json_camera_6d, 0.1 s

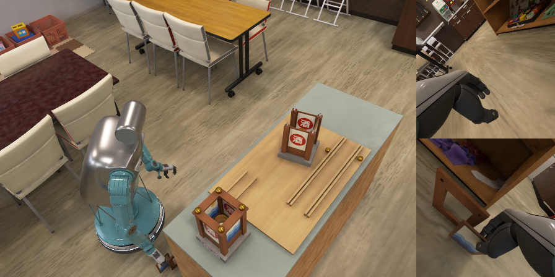R -301 791 2018, 0 62 78, 74 53 -42, 12, tips 16 32 124, 21 59 126, 4 59 125. L -273 270 2323, 12 67 73, -78 52 -34, 39, tips 15 -20 125, 21 -74 126, 4 -74 126. Base. Camera 2101, -10 -68 -73
{"right": {"position": [-0.301, 0.791, 2.018], "rotation": [0.677, -0.577, 0.456, 0.736, 0.529, -0.423], "gripper": 0.012, "thumb": [0.016, 0.032, 0.124], "index": [0.021, 0.059, 0.126], "middle": [0.004, 0.059, 0.125]}, "left": {"position": [-0.273, 0.270, 2.323], "rotation": [0.612, 0.532, -0.585, -0.781, 0.522, -0.343], "gripper": 0.039, "thumb": [0.015, -0.020, 0.125], "index": [0.021, -0.074, 0.126], "middle": [0.004, -0.074, 0.126]}, "base": [0.000, 0.000, 0.000]}

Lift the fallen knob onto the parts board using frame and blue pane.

{"right": {"position": [-0.304, 0.790, 2.021], "rotation": [0.678, -0.578, 0.455, 0.735, 0.540, -0.410], "gripper": 0.013, "thumb": [0.016, 0.033, 0.124], "index": [0.021, 0.061, 0.126], "middle": [0.004, 0.061, 0.125]}, "left": {"position": [-0.273, 0.270, 2.323], "rotation": [0.612, 0.532, -0.585, -0.781, 0.522, -0.343], "gripper": 0.039, "thumb": [0.015, -0.020, 0.125], "index": [0.021, -0.074, 0.126], "middle": [0.004, -0.074, 0.126]}, "base": [0.000, 0.000, 0.000]}
